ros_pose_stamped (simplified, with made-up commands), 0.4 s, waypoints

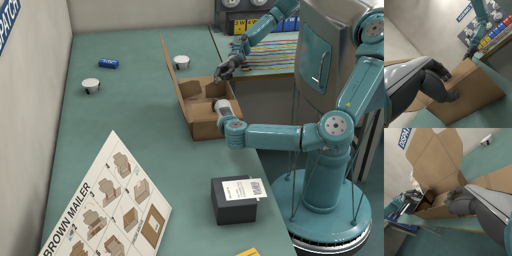R 363 -185 835, 1 98 -17, 98 -4 -20, 0, tips 33 78 94, 29 110 121, 6 40 64. L 491 46 846, 0 -66 -75, 0 75 -66, 41, tips 15 -18 124, 21 -75 125, 4 -74 124. Base. Camera 915 1273 1753, -21 -78 -59, -96 27 -1
right_pose: {position: {x: 0.3627, y: -0.1854, z: 0.8348}, orientation: {x: -0.596, y: -0.482, z: -0.408, w: 0.496}}
right_gripper: {position: 0.0000}
right_thumb: {thumb_x: 0.0326, thumb_y: 0.0779, thumb_z: 0.0941}
right_index: {index_x: 0.0287, index_y: 0.1103, index_z: 0.1213}
right_middle: {middle_x: 0.0056, middle_y: 0.0399, middle_z: 0.0638}
left_pose: {position: {x: 0.4909, y: 0.0458, z: 0.8462}, orientation: {x: -0.002, y: -0.936, z: 0.353, w: 0.001}}
left_gripper: {position: 0.0410}
left_thumb: {thumb_x: 0.0153, thumb_y: -0.0183, thumb_z: 0.1243}
left_index: {index_x: 0.0210, index_y: -0.0749, index_z: 0.1249}
left_middle: {middle_x: 0.0039, middle_y: -0.0737, middle_z: 0.1239}
base: {forward: 0.0000, left: 0.0000, turn_left: 0.000}

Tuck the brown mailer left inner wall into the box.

right_pose: {position: {x: 0.3621, y: -0.1872, z: 0.8272}, orientation: {x: -0.605, y: -0.472, z: -0.399, w: 0.502}}
right_thumb: {thumb_x: 0.0334, thumb_y: 0.0781, thumb_z: 0.0950}
right_index: {index_x: 0.0182, index_y: 0.1123, index_z: 0.1201}
right_middle: {middle_x: 0.0055, middle_y: 0.0399, middle_z: 0.0637}
left_pose: {position: {x: 0.4918, y: 0.0382, z: 0.8323}, orientation: {x: -0.002, y: -0.977, z: 0.214, w: 0.001}}
left_gripper: {position: 0.0387}
left_thumb: {thumb_x: 0.0161, thumb_y: -0.0207, thumb_z: 0.1241}
left_index: {index_x: 0.0210, index_y: -0.0755, index_z: 0.1259}
left_middle: {middle_x: 0.0033, middle_y: -0.0729, middle_z: 0.1245}
base: {forward: 0.0003, left: -0.0004, turn_left: -0.001}
